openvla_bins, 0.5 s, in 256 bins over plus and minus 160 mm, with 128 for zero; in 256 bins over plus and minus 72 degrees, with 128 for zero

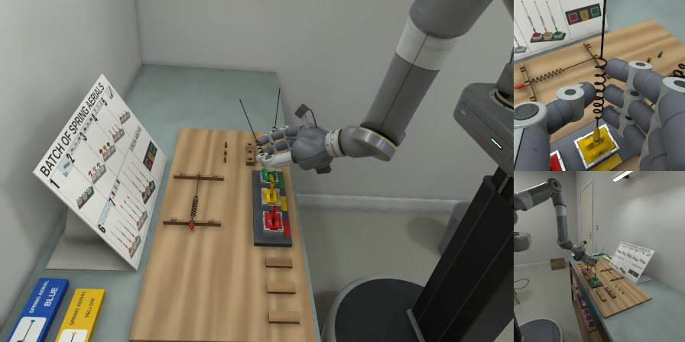R 22 -39 947, -80 10 60, 48 -49 73, 7, tips 0 -16 175, 30 14 177, 0 14 177, -30 14 178. Base. Camera 708, 8 -79 -60

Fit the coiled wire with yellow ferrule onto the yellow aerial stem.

127 131 131 128 128 128 0 128 128 128 128 128 128 128 128 128 128 128 128 128 128 128
